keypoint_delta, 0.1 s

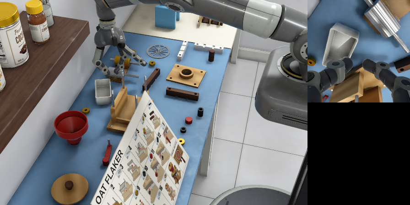R -166 1001 1289, 3 98 -21, 89 7 45, 15, tips 0 -22 175, 30 122 160, 0 16 177, -30 122 160. Base. Camera 1098, 0 67 74, 100 1 0

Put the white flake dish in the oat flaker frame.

R490508496491502505506499490t500500501i500503498m500503501r500503498 B500500500
